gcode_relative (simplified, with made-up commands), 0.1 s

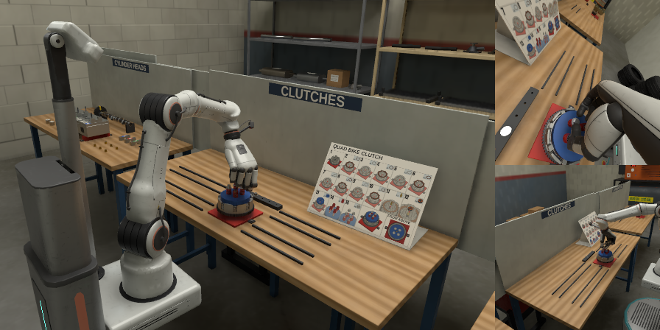R 544 124 120, 1 19 -98, -12 -97 -19, 8, tips 24 46 154, 25 88 157, 9 61 105, -14 57 93, -30 56 85. Base. Camera -380 -932 755, 62 69 -36, 75 -66 2

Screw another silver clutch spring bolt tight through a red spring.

G91 G1 X0.3 Y-0.9 Z0.2 A-0.1 B0.1 C11.4 S7.7
